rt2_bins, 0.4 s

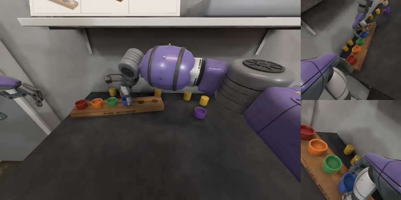R 630 116 51, 0 0 -100, 89 45 0, 42, tips 15 17 124, 24 75 126, 7 74 125, -10 43 56. L 477 425 122, -1 0 -100, -81 58 1, 67, tips 15 -6 125, 24 -87 125, 6 -88 125, -10 -40 66. Base. Head 0 35. Camera 224 0 333, 82 0 -57, 0 -100 0

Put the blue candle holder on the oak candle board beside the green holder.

0 128 128 125 128 128 128 186 127 114 131 129 135 129 128 134 130 128 128 128 128 128 128 128 128 128 77 128 128 128 128 128 128 128 128 128 128 128 128 128 128 128 128 128
